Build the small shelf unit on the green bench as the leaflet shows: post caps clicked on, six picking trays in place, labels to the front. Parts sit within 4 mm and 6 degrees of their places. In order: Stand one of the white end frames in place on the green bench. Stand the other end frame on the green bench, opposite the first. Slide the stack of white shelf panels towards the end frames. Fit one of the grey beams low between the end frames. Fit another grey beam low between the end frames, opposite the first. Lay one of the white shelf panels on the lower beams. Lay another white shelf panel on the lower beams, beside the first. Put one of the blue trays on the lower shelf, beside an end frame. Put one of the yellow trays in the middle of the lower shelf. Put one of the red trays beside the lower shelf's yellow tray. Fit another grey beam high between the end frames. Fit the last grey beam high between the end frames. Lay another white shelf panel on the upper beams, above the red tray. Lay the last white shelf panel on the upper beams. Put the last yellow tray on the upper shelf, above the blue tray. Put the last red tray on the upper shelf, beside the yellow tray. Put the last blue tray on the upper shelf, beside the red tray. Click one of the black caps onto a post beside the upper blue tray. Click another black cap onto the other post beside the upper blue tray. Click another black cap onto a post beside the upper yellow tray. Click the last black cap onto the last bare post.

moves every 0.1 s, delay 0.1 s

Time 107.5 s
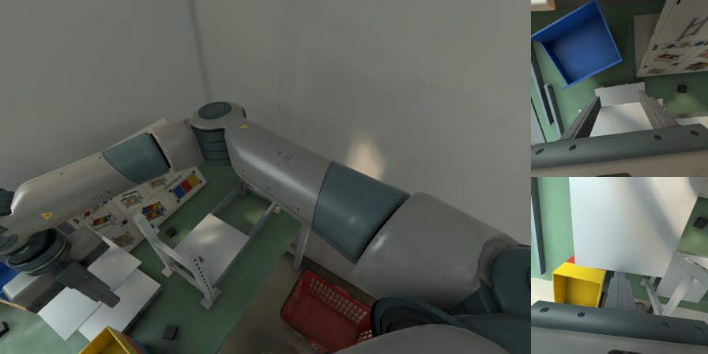C544 R420626291516598492548499588000e482553341 L377625314503600499548500588080e343541238 E474545

R513440510 L527443502e507473512
R518443512 L532445504498501497500
R522445513 L536446505
R524446513 L538448505
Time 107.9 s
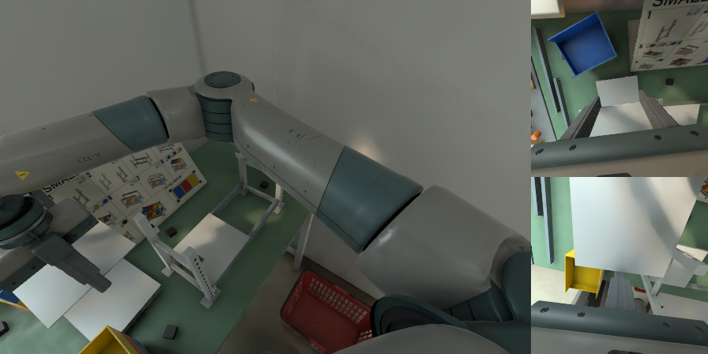C544 R425608293516598492548499588000e487542345 L382608316503600499548500588080e345532241 E474545

R525446513501501502500 L539448506498501497500
R527449513501502502500 L541451506e516474525
R532458517 L547460510e519475530
R538472520e542476521 L553474513498501497500
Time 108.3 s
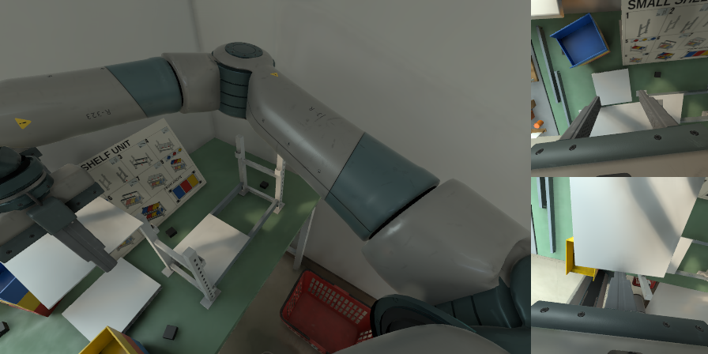C544 R435592296516598492549499587000e495533349 L392592320503600498548500587080e350524247 E474545

R542492524e546481522 L556494516
R542509525501502502500e547492523 L557511519498502497500
R542519527e548505524 L557521520
R541522528501502502500e549513524 L556523522
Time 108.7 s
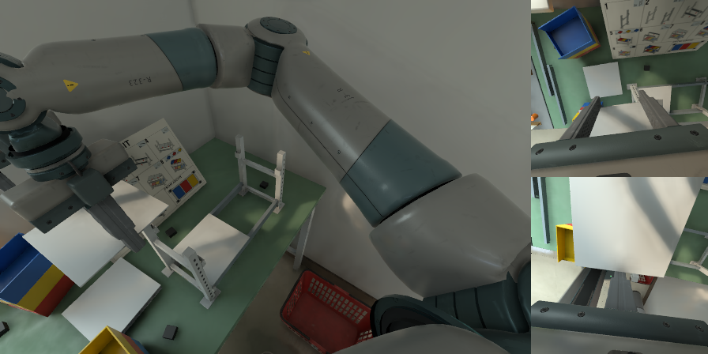C544 R449590302516598491549500587000e509530356 L406590326503600498549500587080e356521260 E474545

R542517532e552513522 L557519525498502496500
R542511534501502502500e555510520 L557513528
R542504538 L557507531
R541501541 L556503534498502497500
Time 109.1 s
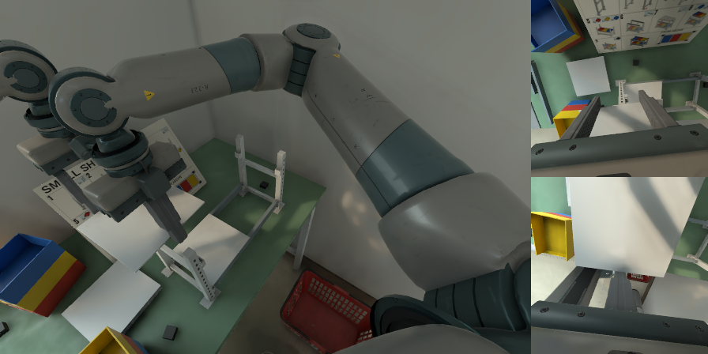C544 R464596311516598490550500586000e526533363 L421596336504600497550500587080e366523274 E474545

R539499543502502502500 L554501537
R537499545 L552500539
R534499547502502502500 L549500541499502497500
R533500548e555506504 L548501542499502497500
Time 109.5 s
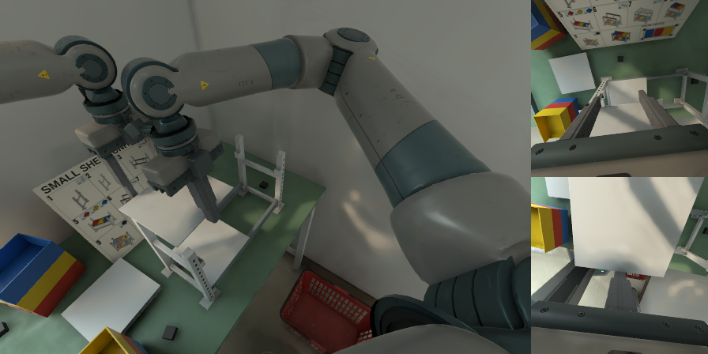C545 R477597324517598490552500586000e544536366 L435597349504600496551501586080e379524288 E474545

R531500550e553506502 L546501543
R529501550502502502500e549506500 L544503544499502497500
R527503551e545509499 L542506544499502496500
R525509550e541512498 L540511543
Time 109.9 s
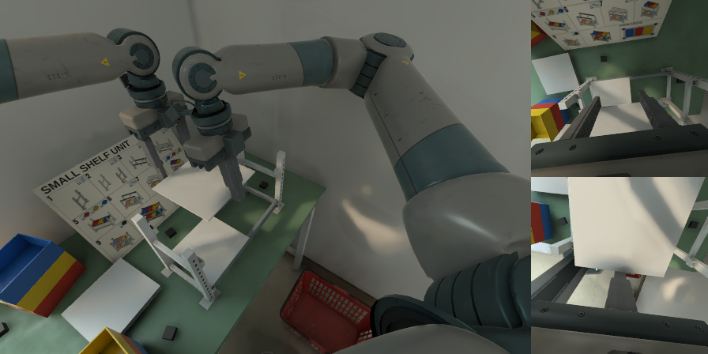C545 R488598338517598489553500585000e560538367 L446598364504600496552501585080e395527300 E474545

R521520544e533517498 L535522537
R516532536502501502500e525521498 L530534529
R509543525 L523545518
R503550517 L517552509
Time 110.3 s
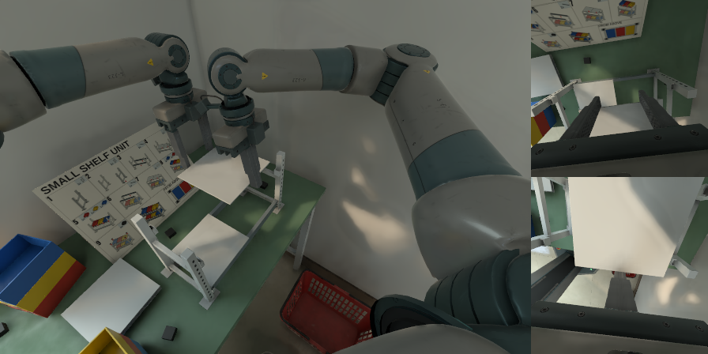C545 R496605351517598489553500585000e570544366 L454606377505600496553501585080e408535307 E474545

R499553511 L513555503
R498555508 L512556500
R498554508 L512556500e515536508
R499553508 L513554500
